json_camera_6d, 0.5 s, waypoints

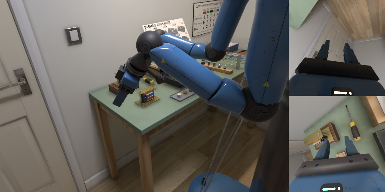R -7 -200 1196, -39 59 70, 88 0 48, 48. L -87 5 655, -45 66 60, -13 62 -78, 46. Base. Camera 538, -7 -88 -47
{"right": {"position": [-0.007, -0.200, 1.196], "rotation": [-0.283, -0.806, 0.520, 0.876, 0.004, 0.483], "gripper": 0.048}, "left": {"position": [-0.087, 0.005, 0.655], "rotation": [0.881, 0.430, 0.194, -0.130, 0.617, -0.776], "gripper": 0.046}, "base": [0.000, 0.000, 0.000]}

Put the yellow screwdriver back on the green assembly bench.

{"done": true}
